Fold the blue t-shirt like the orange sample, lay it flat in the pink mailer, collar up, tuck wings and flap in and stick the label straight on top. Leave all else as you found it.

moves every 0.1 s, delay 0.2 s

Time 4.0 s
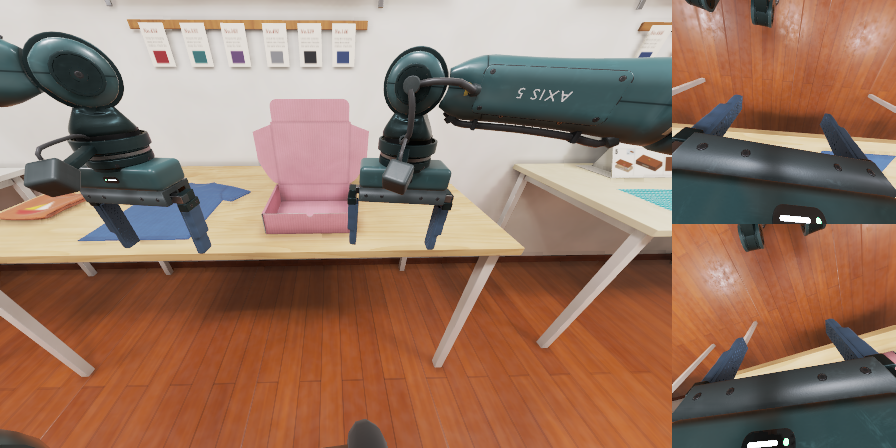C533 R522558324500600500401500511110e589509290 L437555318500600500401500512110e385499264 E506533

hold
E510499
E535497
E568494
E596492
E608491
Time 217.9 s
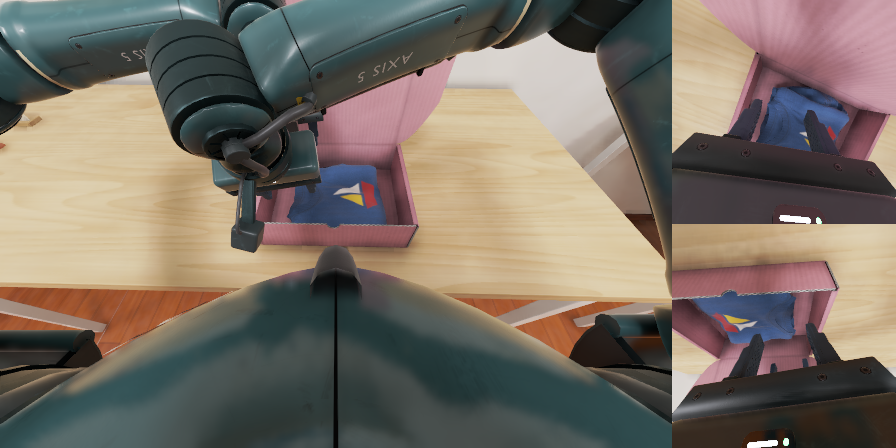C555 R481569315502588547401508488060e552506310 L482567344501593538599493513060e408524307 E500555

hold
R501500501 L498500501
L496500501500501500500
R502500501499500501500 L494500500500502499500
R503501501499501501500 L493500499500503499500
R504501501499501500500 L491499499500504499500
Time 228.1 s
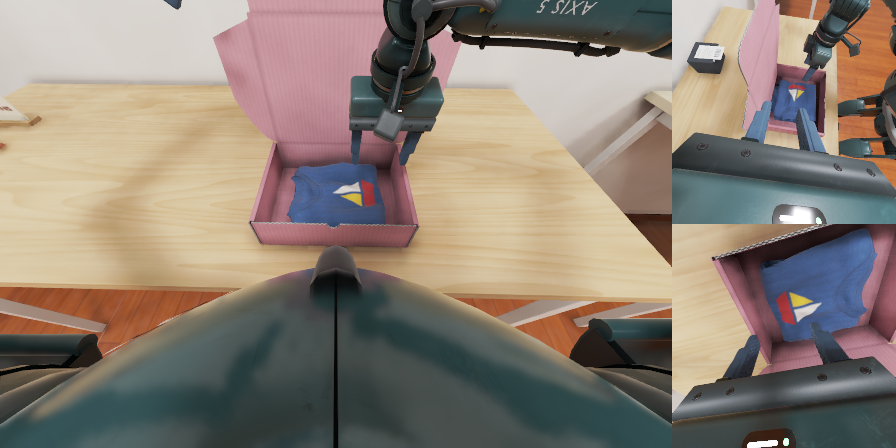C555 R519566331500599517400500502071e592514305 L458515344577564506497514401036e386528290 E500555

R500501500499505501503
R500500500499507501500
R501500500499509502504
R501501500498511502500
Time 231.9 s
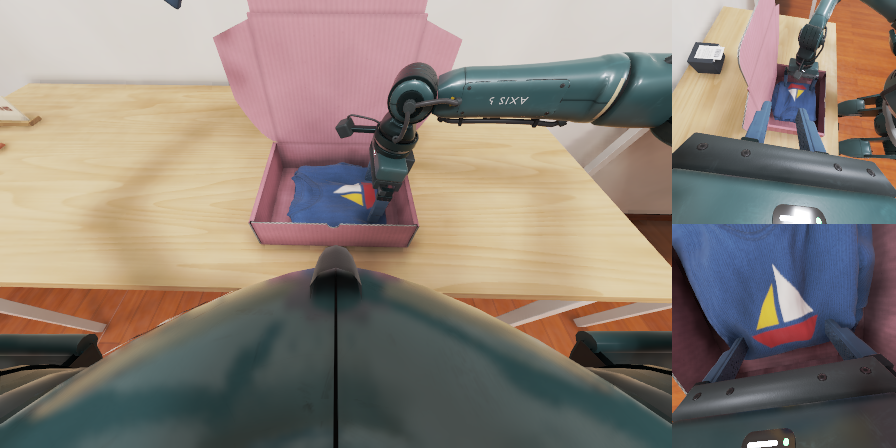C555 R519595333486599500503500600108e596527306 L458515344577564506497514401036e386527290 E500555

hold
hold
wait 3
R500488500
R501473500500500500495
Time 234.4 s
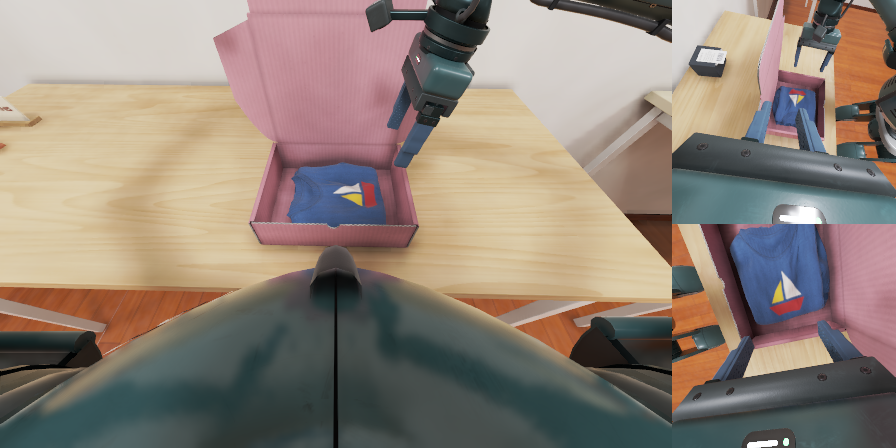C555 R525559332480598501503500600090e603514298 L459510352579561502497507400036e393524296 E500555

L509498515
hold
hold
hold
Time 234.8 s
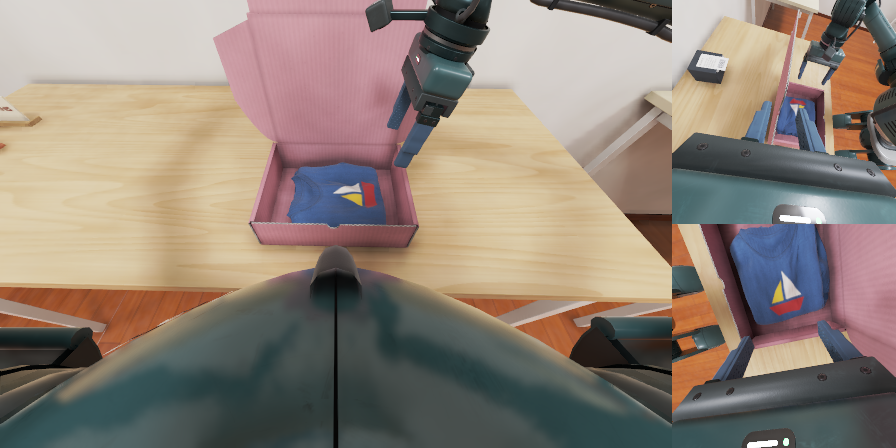C555 R525559332480598501503500600090e603514298 L463508362582558497497500400036e404520303 E500555

L506504500500500500497
L512507500500500500494
L517510501
L519512501500500500495e501505502
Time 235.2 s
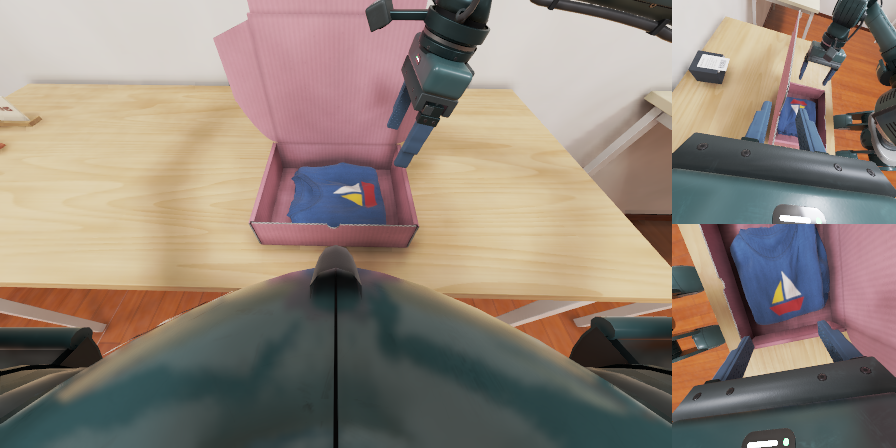C555 R525559332480598501503500600090e603514298 L464508362582558498497500400033e404520304 E500555

L520513500e500505501
L520511500
L518510501
L514509501
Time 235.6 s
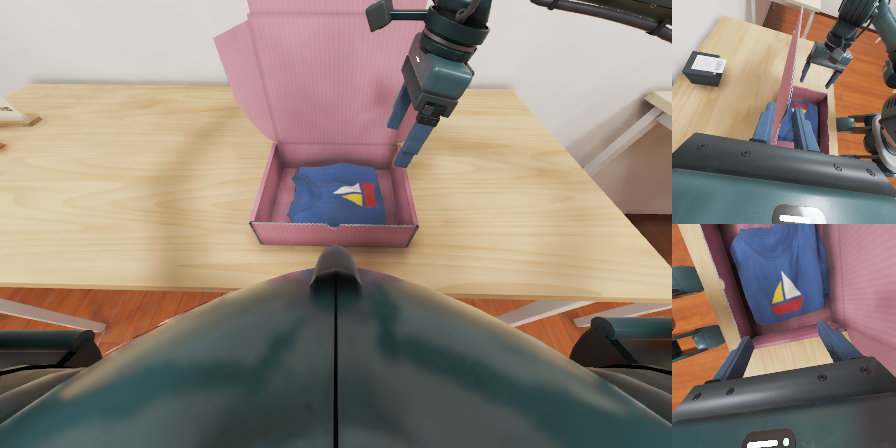C555 R525559332480598501503500600090e603514298 L472513362582558498497500400025e404523304 E500555

L507505500
L502501499500500500497
hold
L500500500500500500486
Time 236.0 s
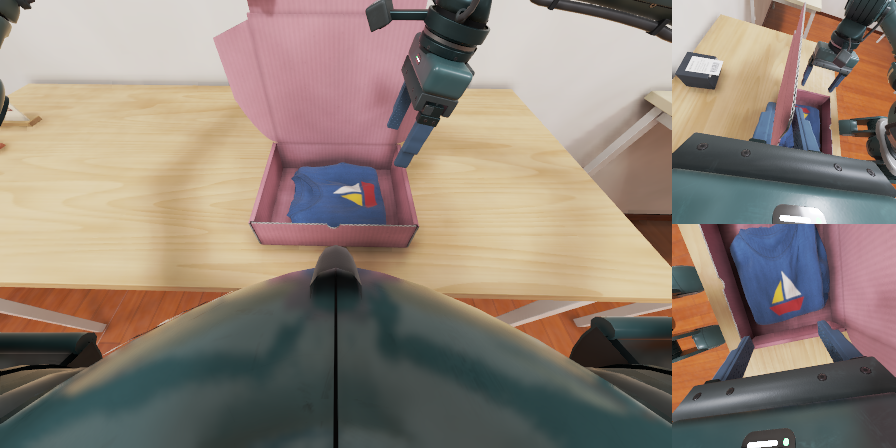C555 R525559332480598501503500600090e603514298 L478517362582558498497500400025e405525305 E500555

hold
hold
hold
hold
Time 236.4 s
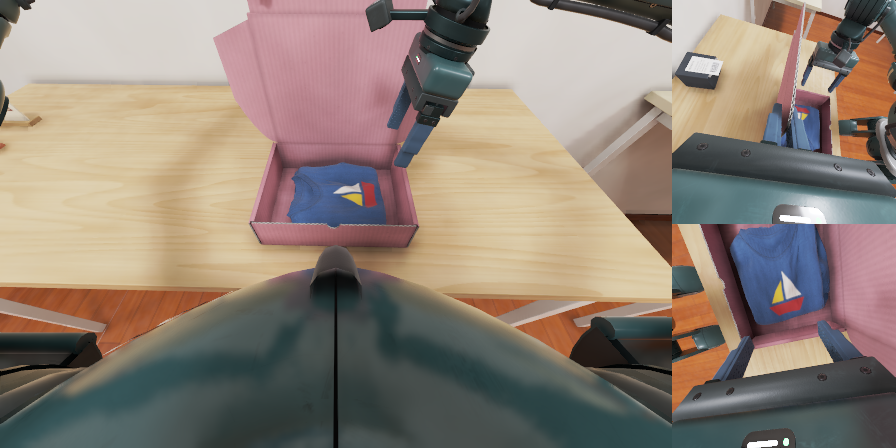C555 R525559332480598501503500600090e603514298 L478517362582558498497500400005e405525305 E500555

hold
L500500500502500500500
L500500499505500499500
L500500498509500499500
L499500497511500500500
L499500496514500500500
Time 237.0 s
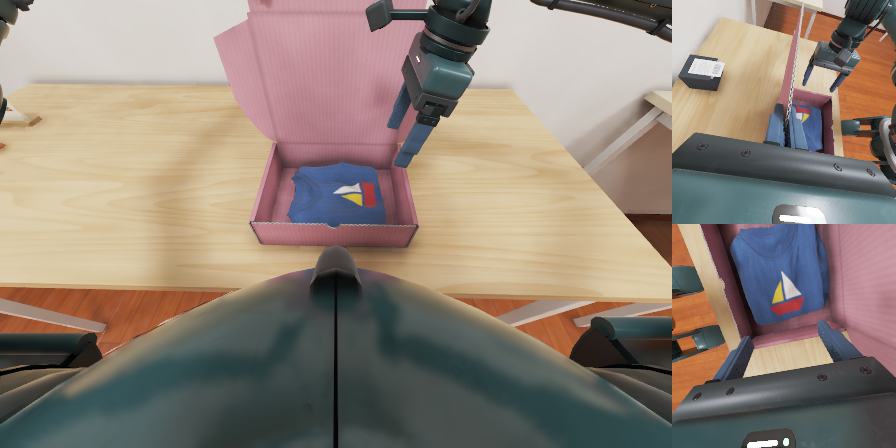C555 R525559332480598501503500600090e603514298 L478517362582557500497504400005e404525305 E500555

L500501496516500500500
L500501496517500500500
L500502497516500500500
L499502497516500500500
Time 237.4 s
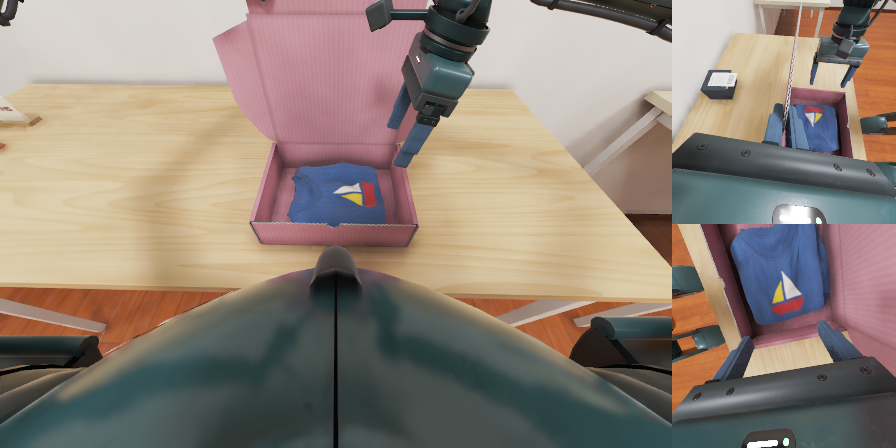C555 R525559332480598501503500600090e603514298 L478517360582556511497524403007e398528301 E500555

L499503497517499500500
L500504497517499499500
L500505497517500499500
L500506498517500500500
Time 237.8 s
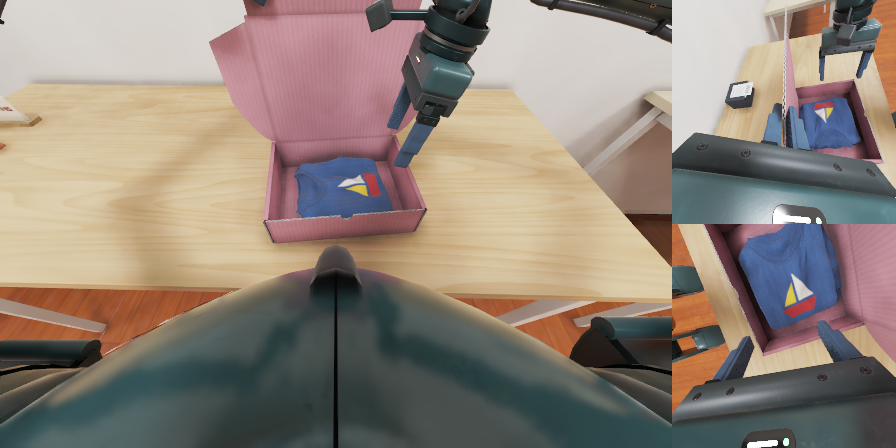C555 R525559332479598501503500600090e603514298 L478517358582551525497547412009e392532297 E500555

L499507499517500500500
L499508499517500500500
L499508500516500500500
L499509500516500500500
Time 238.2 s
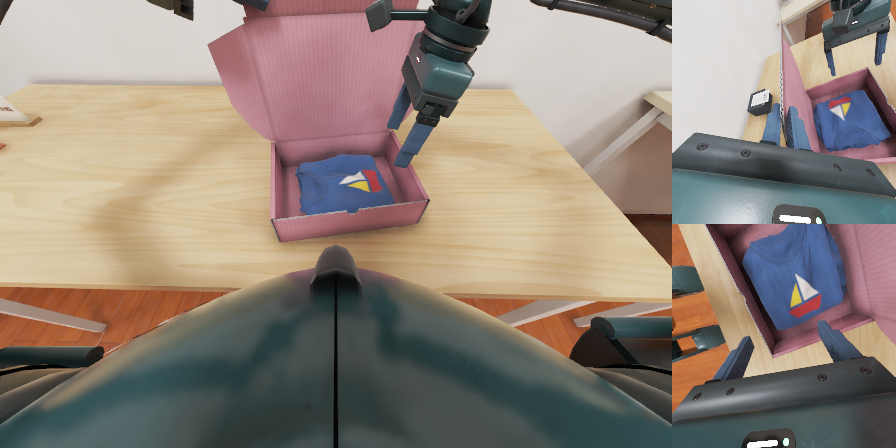C555 R525559332479598501503500600090e603514298 L478518356583542537498568427010e387536292 E500555

L499510500516500500500
L500510500516500500500
L499510500516500501500
L499509500516500501500e493508489
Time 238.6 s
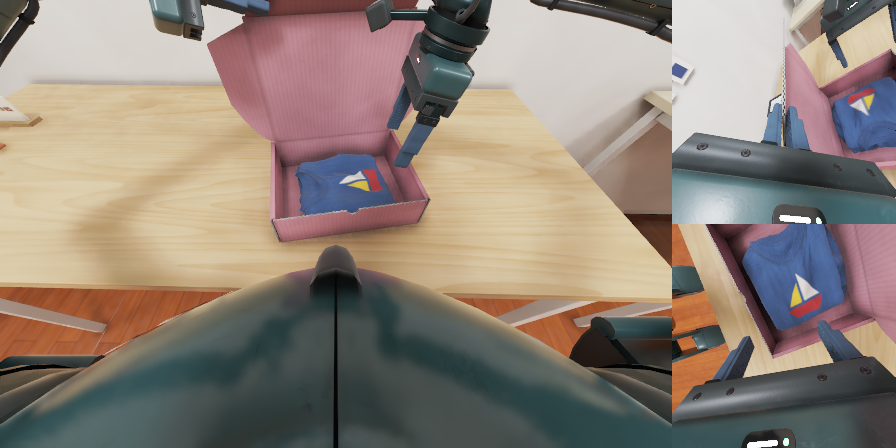C555 R525559332479598501503500600090e603514298 L478519355584530546499584446008e383541288 E500555

L499509500516499500500e491508487
L499510501516499500500
L499510502516500500500
L499510502516500500500
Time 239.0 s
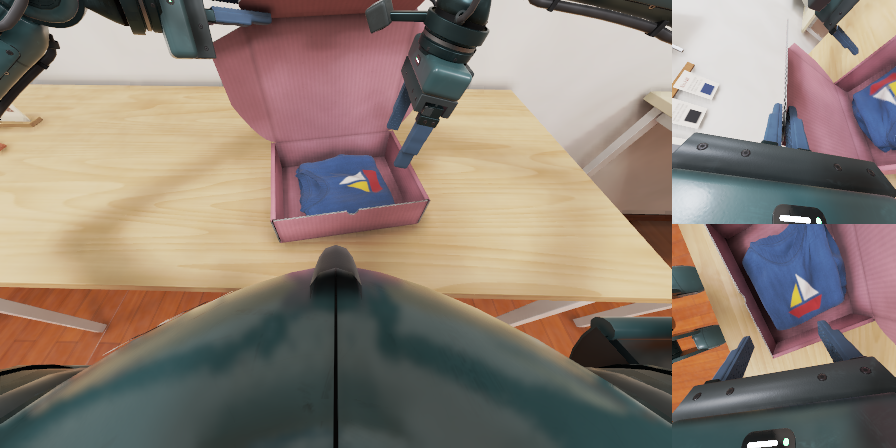C555 R525559332479598501503500600090e603514298 L478521354584517552500595470007e380544283 E500555

L499510501516500501500
L499510502516500501500
L500510502515500500500
L500510502515500500500
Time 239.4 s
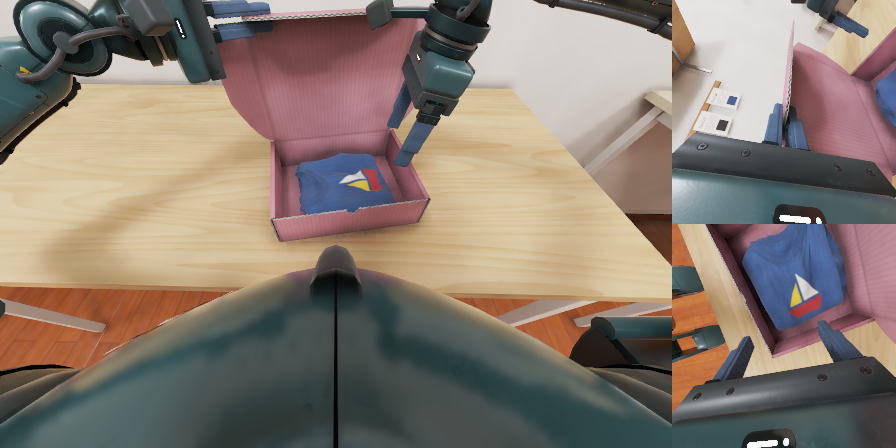C555 R525559332479598501503500600090e603514298 L478522354584503555500600495007e378549279 E500555

L500510502515500501500
L500510503514500501500
L500510503511500500500
L499509503508500500500
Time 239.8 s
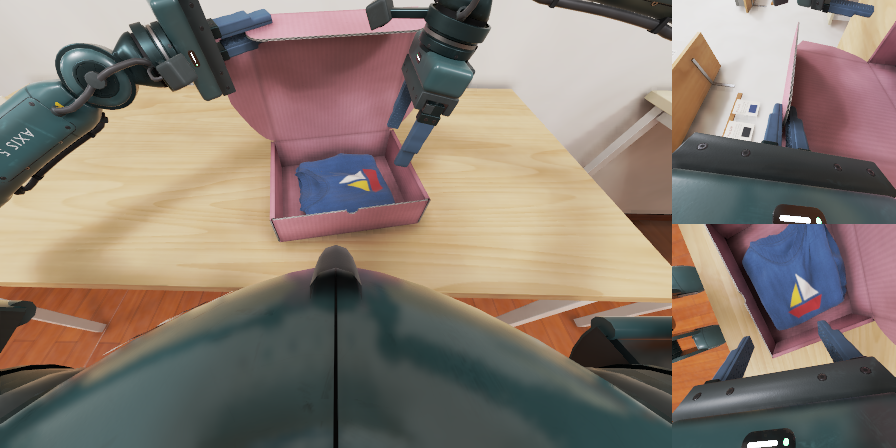C555 R525559332479598501503500600090e603514298 L478524354583488554501598520007e379556278 E500555

L499509503505500500500
hold
hold
hold
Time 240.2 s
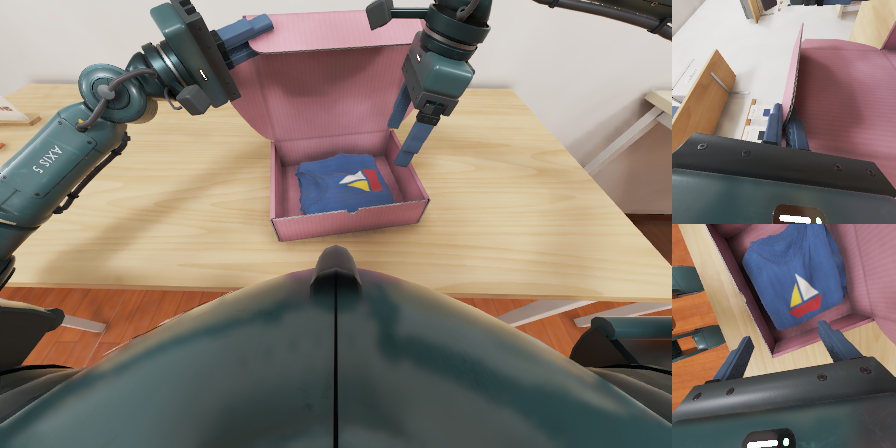C555 R525559332479598501503500600090e603514298 L478525354583480552501594535007e383566278 E500555

L499505503498500500513
L499504503498500500538
L499502503
L499500502
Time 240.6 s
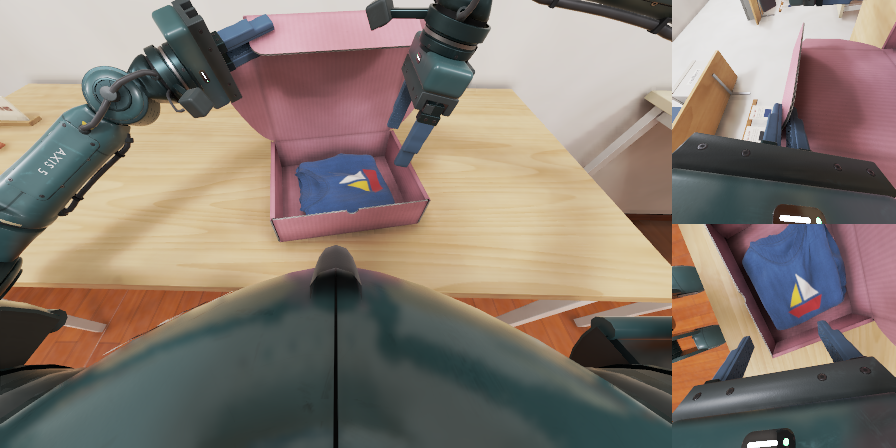C555 R525559332479598501503500600090e603514298 L478525354583480551501594535014e383567278 E500555

L499500501
hold
hold
hold
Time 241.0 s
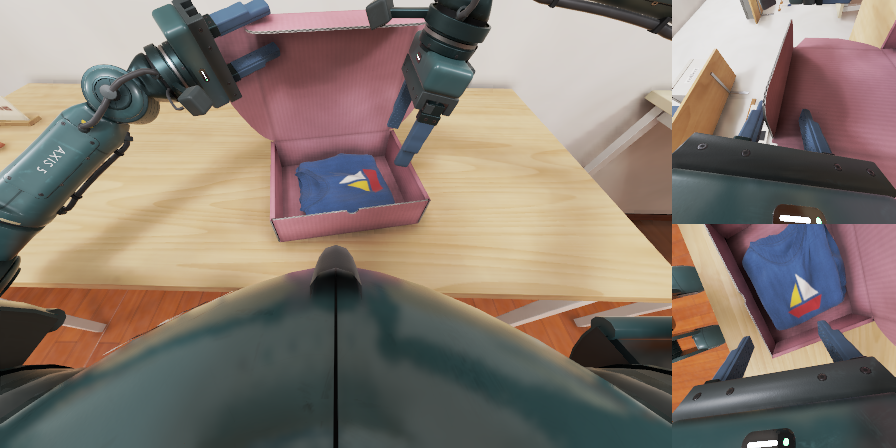C555 R525559332480598501503500600090e603514298 L478525355583480552501594534046e383566278 E500555

E500498
E500483
E500458
E500438
E500436
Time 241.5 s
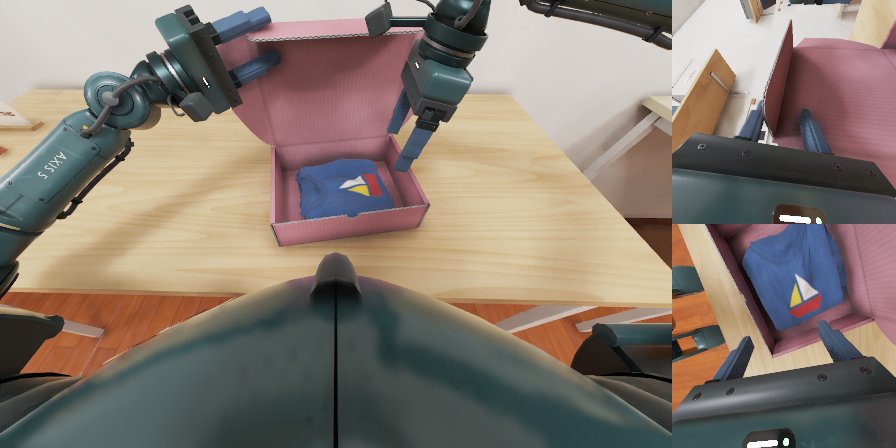C553 R525559331480598501503500600090e603515297 L478526354583480552501594534046e383566277 E500553

E500455
hold
hold
hold
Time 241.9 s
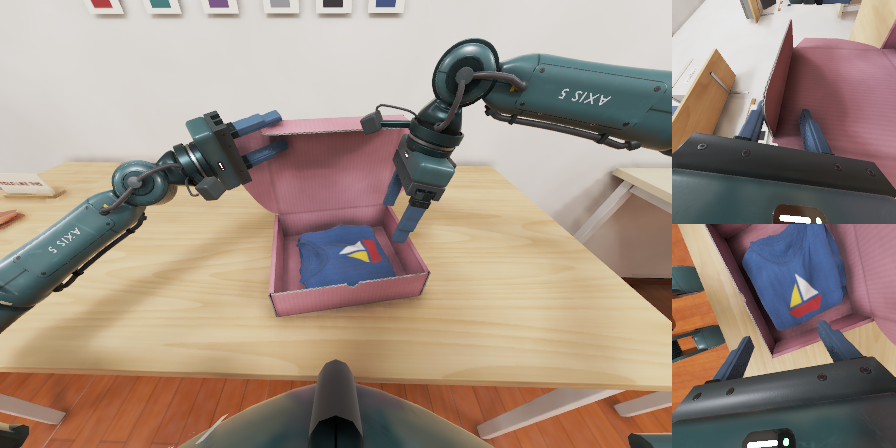C539 R525564329480598501503500600090e603519295 L478530352583480552501594534046e383571275 E500539

hold
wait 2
L496498499497500500506
L491496497493500500518
L486492495489500500500
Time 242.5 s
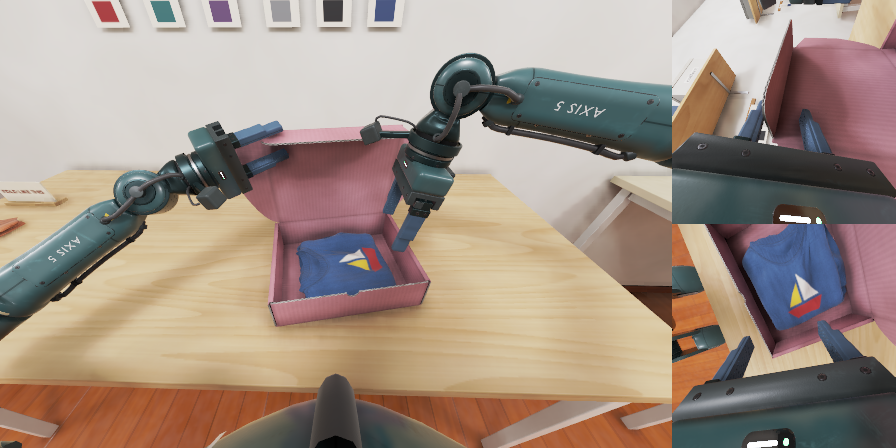C538 R525564329480598501503500600090e603520294 L478531351583480552501594534046e383571274 E500538

L483490494485500500500
L482490495483499501500
L482491497482498501500
L482492498482497500500
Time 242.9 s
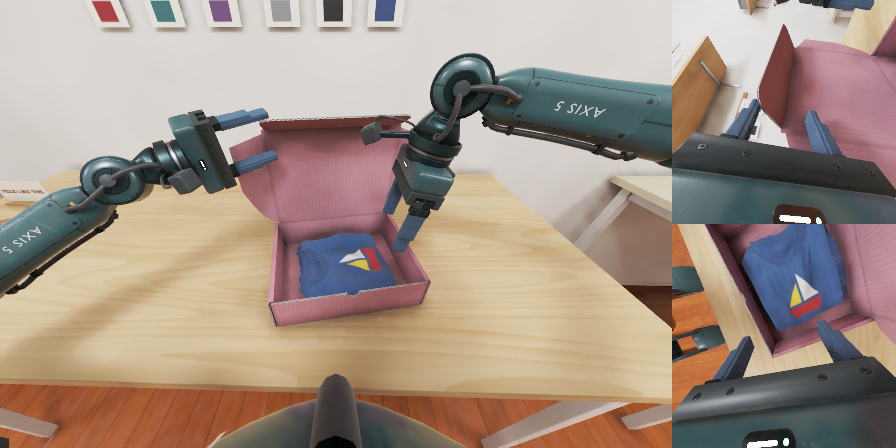C538 R525564329480598501503500600090e603520294 L473528350583489554501598518064e377561270 E500538

L483492498483497500500e492479490
L484492498483497500500
L484494498482498501500
L485495499482498501500
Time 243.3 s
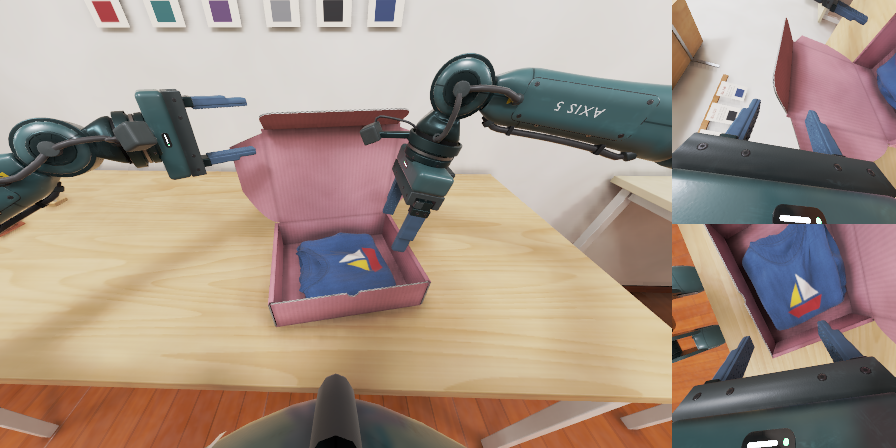C538 R525564329480598501503500600090e603520294 L465525348581506558499600491064e373551266 E500538

L486495499484497500500
L490497499487498500500
L494499499491499501500
L497499500
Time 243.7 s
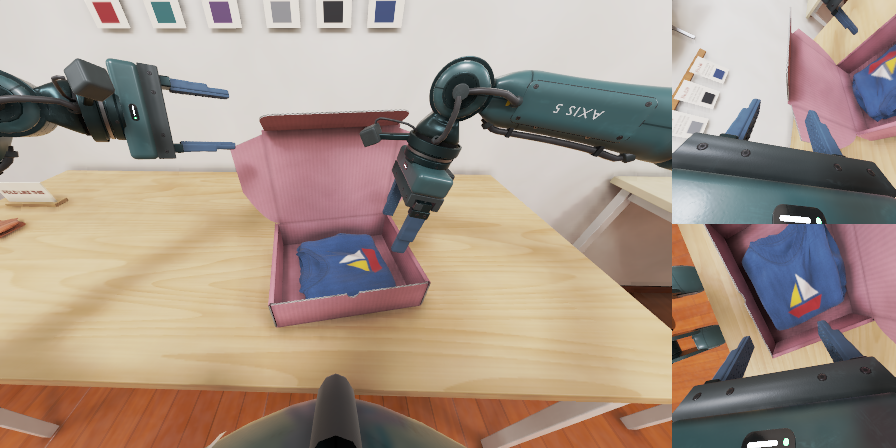C538 R525565329480598501503500600090e603520294 L458523348579522557499594465064e372546266 E500538

L499499500499500500500
L500500500
hold
R501499500500500501497
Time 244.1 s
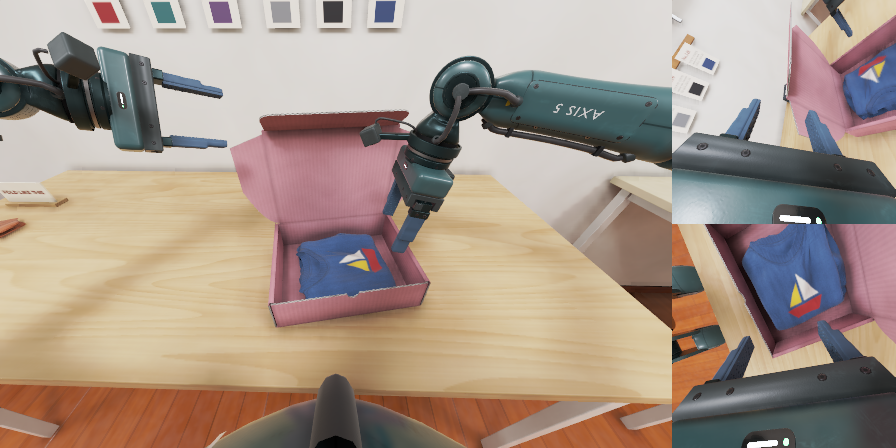C538 R525565329480598501503500600090e603520294 L457522347578527556499591458064e372545266 E500538

R505497500 L500500500498499500500
R510495500500499502496 L499500500495498500497
R516492501500499504500 L499499500492497500500
R520489502499498505494 L498499500490496500495
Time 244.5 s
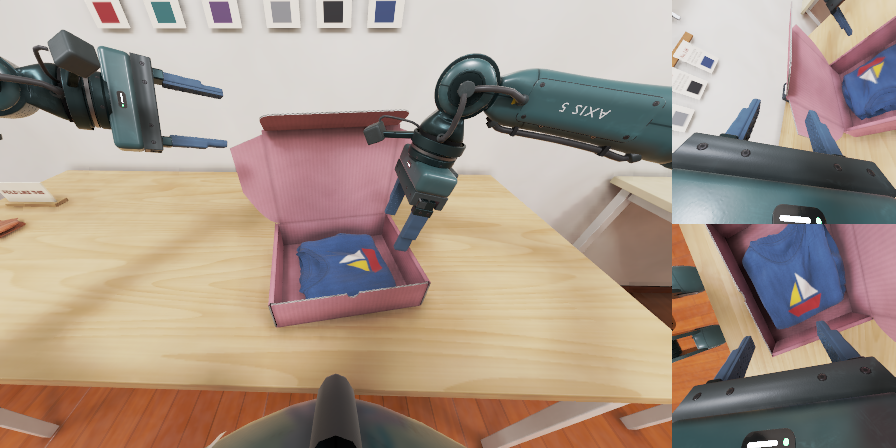C538 R526564329478598501503500600084e604520294 L457522347578529556499590455064e372545267 E500538

R525485503499498506500 L497499500487495500500
R528483505500498506495 L495499500484495500496
R527482506500498507500 L495499500483495501500
R525482507500498507494 L495500500484495501497
